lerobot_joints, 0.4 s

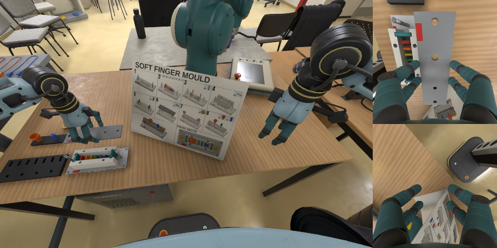R joints 75 82 -54 135 -76 106 98, 327 -284 205, 0 0 -100, -72 69 0, 48, tips 19 -32 131, 19 32 131, -19 32 131, -19 -32 131. L joints 98 64 -102 105 -88 84 40, 465 292 103, 0 0 -100, 100 -1 0, 54, tips 19 35 130, 19 -35 131, -19 -35 131, -19 35 131. Torso joints 598. Base. Camera 127 -10 540, 60 -8 -79, -13 -99 0
{"right_j1.pos": 74.9, "right_j2.pos": 81.9, "right_j3.pos": -54.2, "right_j4.pos": 135.2, "right_j5.pos": -76.4, "right_j6.pos": 106.1, "right_j7.pos": 98.3, "right_grip.pos": 43, "right_thumb_x.pos": 18.6, "right_thumb_y.pos": -32.2, "right_thumb_z.pos": 131.3, "right_index_x.pos": 18.6, "right_index_y.pos": 31.9, "right_index_z.pos": 130.9, "right_middle_x.pos": -18.6, "right_middle_y.pos": 31.9, "right_middle_z.pos": 130.9, "right_ring_x.pos": -18.6, "right_ring_y.pos": -31.9, "right_ring_z.pos": 130.9, "left_j1.pos": 98.4, "left_j2.pos": 63.8, "left_j3.pos": -102.1, "left_j4.pos": 105.2, "left_j5.pos": -87.6, "left_j6.pos": 84.4, "left_j7.pos": 40.4, "left_grip.pos": 48, "left_thumb_x.pos": 18.6, "left_thumb_y.pos": 34.8, "left_thumb_z.pos": 130.5, "left_index_x.pos": 18.6, "left_index_y.pos": -35.2, "left_index_z.pos": 130.8, "left_middle_x.pos": -18.6, "left_middle_y.pos": -34.8, "left_middle_z.pos": 131.1, "left_ring_x.pos": -18.6, "left_ring_y.pos": 35.3, "left_ring_z.pos": 131.0, "t1.pos": 597.7, "forward.pos": 0.0, "left.pos": 0.0, "turn_left.pos": 0.0}

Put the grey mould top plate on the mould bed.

{"right_j1.pos": 74.9, "right_j2.pos": 82.0, "right_j3.pos": -54.2, "right_j4.pos": 135.3, "right_j5.pos": -76.4, "right_j6.pos": 106.1, "right_j7.pos": 98.3, "right_grip.pos": 43, "right_thumb_x.pos": 18.6, "right_thumb_y.pos": -31.7, "right_thumb_z.pos": 130.8, "right_index_x.pos": 18.6, "right_index_y.pos": 32.2, "right_index_z.pos": 131.0, "right_middle_x.pos": -18.6, "right_middle_y.pos": 32.2, "right_middle_z.pos": 131.0, "right_ring_x.pos": -18.6, "right_ring_y.pos": -32.2, "right_ring_z.pos": 131.0, "left_j1.pos": 99.0, "left_j2.pos": 68.4, "left_j3.pos": -101.8, "left_j4.pos": 111.7, "left_j5.pos": -88.3, "left_j6.pos": 85.3, "left_j7.pos": 42.4, "left_grip.pos": 35, "left_thumb_x.pos": 18.6, "left_thumb_y.pos": 30.5, "left_thumb_z.pos": 129.9, "left_index_x.pos": 18.6, "left_index_y.pos": -28.2, "left_index_z.pos": 130.0, "left_middle_x.pos": -18.6, "left_middle_y.pos": -26.1, "left_middle_z.pos": 130.2, "left_ring_x.pos": -18.6, "left_ring_y.pos": 28.1, "left_ring_z.pos": 130.2, "t1.pos": 597.7, "forward.pos": 0.0, "left.pos": -0.1, "turn_left.pos": 0.0}
